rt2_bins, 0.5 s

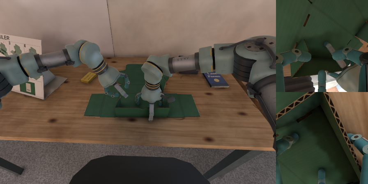R 509 -42 15, 1 0 -100, -52 85 0, 112, tips 0 -63 146, 52 30 147, -59 33 145. L 536 83 91, 1 -50 -86, 88 -41 25, 46, tips 0 32 133, 26 -18 133, -27 -15 132. Base. Head 2 45. Camera 103 4 527, 71 2 -70, 3 -100 0

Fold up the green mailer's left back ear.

0 128 128 128 128 128 128 82 128 128 128 128 128 128 128 128 128 184 180 98 181 128 128 171 128 128 128 129 128 128 128 128 128 128 128 128 128 128
